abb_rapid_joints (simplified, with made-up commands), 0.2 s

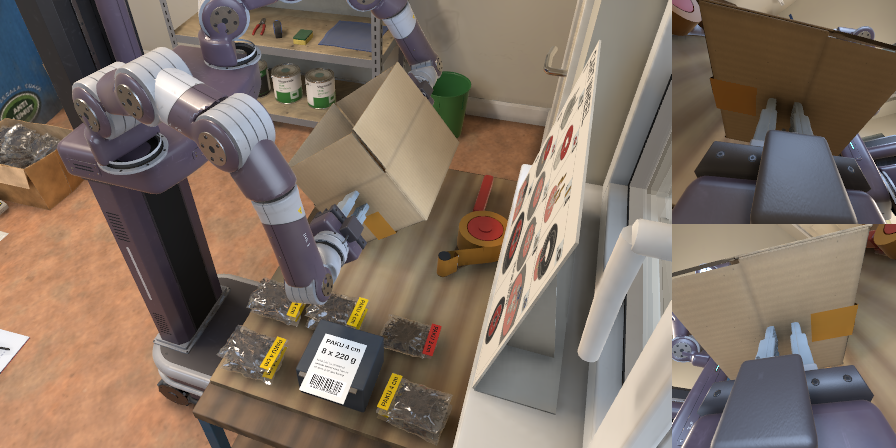R joints 16 64 22 79 -107 -90 65, 453 -79 189, 0 100 -8, 63 -6 -77, 22. L joints 32 69 24 59 -121 -100 75, 455 215 187, 0 -100 -8, -63 -6 77, 23. Torso joints 751. Base. Camera 743 -815 896, -30 66 -69, 93 36 -6
T_ROB_R: MoveAbsJ [16.1,63.9,21.9,79.4,-106.7,-89.5,65.0], v10, fine, tool0;
T_ROB_R: g_MoveTo 21.8;
T_ROB_L: MoveAbsJ [32.3,69.0,23.7,58.8,-121.1,-100.4,74.9], v10, fine, tool0;
T_ROB_L: g_MoveTo 23.1;
Set_torso [751.2];
Set_base [0.0,0.0,0.0];

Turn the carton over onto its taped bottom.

T_ROB_R: MoveAbsJ [15.4,65.2,20.6,80.4,-106.3,-86.6,81.4], v80, fine, tool0;
T_ROB_R: g_MoveTo 22.0;
T_ROB_L: MoveAbsJ [31.9,70.2,22.3,60.1,-121.6,-97.4,91.2], v80, fine, tool0;
T_ROB_L: g_MoveTo 23.3;
